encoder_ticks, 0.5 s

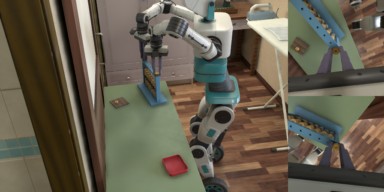R joints 105 20 -94 90 -76 91 -153, 458 -49 215, 0 0 -100, 69 -73 0, 22. L joints 142 37 -131 125 -57 67 153, 348 166 216, 0 0 -100, -100 5 0, 23. Torso joints 363. Base. Camera 142 1799 1081, 15 -84 -53, -99 -14 -5
3242,2271,979,3077,1184,3081,308,22,3666,2466,560,3465,1397,2807,3791,23,363,0,0,2048

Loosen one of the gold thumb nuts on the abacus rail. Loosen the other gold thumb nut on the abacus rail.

3234,2271,989,3076,1178,3089,190,32,3680,2457,543,3465,1408,2795,3898,33,363,0,0,2048
